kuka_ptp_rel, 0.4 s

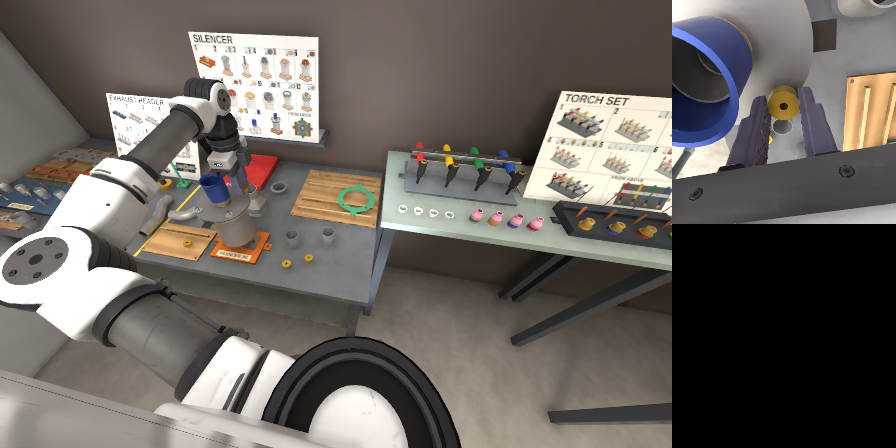R joints -83 100 81 85 81 100 80, 673 361 210, -1 1 -100, 99 11 -1, 24. Torso joints 560. Base. Head 11 49. Camera 247 16 610, 65 13 -75, 20 -98 0

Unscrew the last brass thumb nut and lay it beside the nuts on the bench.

PTP_REL {A1 -0.46, A2 1.13, A3 1.23, A4 0.28, A5 -1.28, A6 -1.60, A7 -30.39}
GRIP(0.0)
